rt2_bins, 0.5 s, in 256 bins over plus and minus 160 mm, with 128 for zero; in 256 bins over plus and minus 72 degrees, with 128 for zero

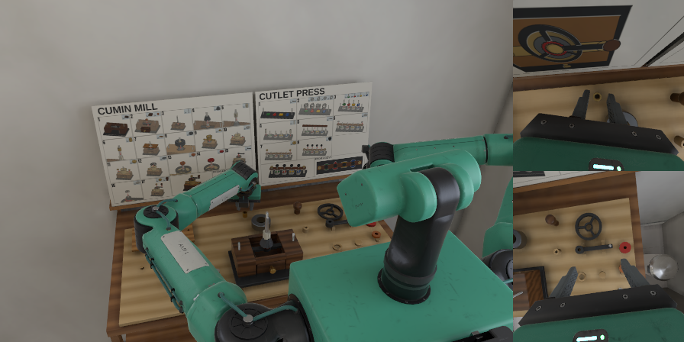R 588 -252 166, 35 1 -94, 1 -100 0, 84. L 781 79 59, 39 -12 -91, -30 -96 0, 34. Camera -290 343 932, 80 -23 -55, -27 -96 0

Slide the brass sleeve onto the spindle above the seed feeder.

0 128 128 128 128 128 128 60 129 129 107 128 128 128 177
